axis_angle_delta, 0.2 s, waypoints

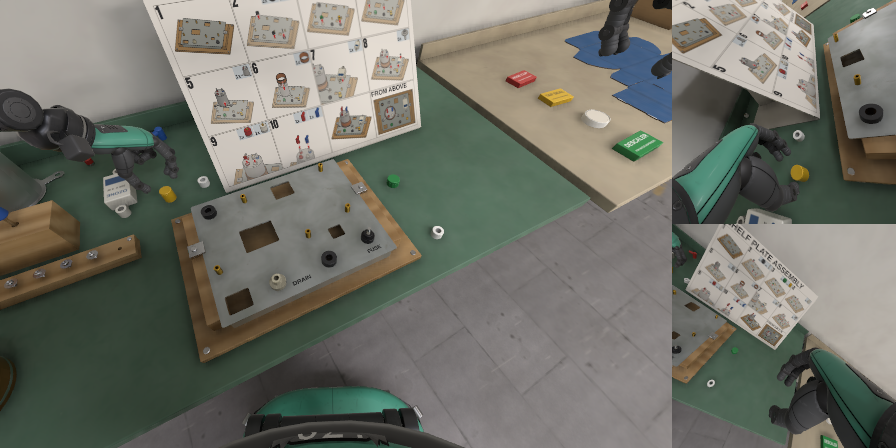R 436 -324 339, -1 -3 -100, 94 34 -2, 36, tips 15 21 125, 24 72 125, 7 72 125, -10 40 66, -21 39 59. L 550 337 58, -3 1 -100, -81 58 3, 39, tips 15 -20 124, 24 -74 126, 6 -74 125, -10 -40 66, -21 -39 59. Base. Head -2 47. Camera 138 -3 471, 57 -2 -82, -4 -100 1

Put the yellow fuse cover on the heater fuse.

right position: -0.1 0.0 0.0; rotation: 0.03 -0.01 1.00 0.5; gripper: 3.6; thumb: 0.0 0.0 0.0; index: 0.0 0.0 0.0; middle: 0.0 0.0 0.0; ring: 0.0 0.0 0.0; little: 0.1 0.0 0.0
left position: -0.1 0.0 -0.2; rotation: 0.65 -0.69 0.33 0.2; gripper: 3.9; thumb: 0.0 0.1 0.0; index: 0.0 -0.1 0.0; middle: 0.0 0.0 0.0; ring: 0.0 0.0 -0.1; little: 0.1 0.0 0.0
base: 0.0 0.0 0.0
head: -0.3 -0.1
